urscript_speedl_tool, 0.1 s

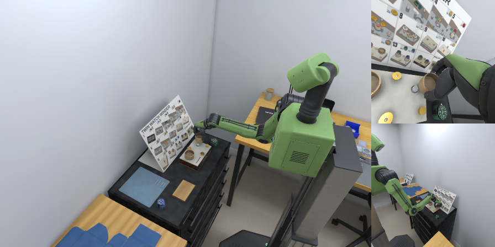R 108 1161 1221, 1 100 1, -57 0 82, 51, tips 15 12 125, 24 78 125, 7 78 125, -10 42 56. Base. Camera 2147, 1 66 76, 100 -2 0

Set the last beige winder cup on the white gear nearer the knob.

speedl(in_tool([0.068, -0.052, 0.034, 0.02, 0.00, -0.32]), a=5)
rq_move(159)
set_thumb([0.000, 0.000, 0.000])
set_index([0.000, 0.000, 0.000])
set_middle([0.000, 0.000, 0.000])
set_ring([0.000, 0.000, 0.000])
set_base([0.000, 0.000, 0.00])
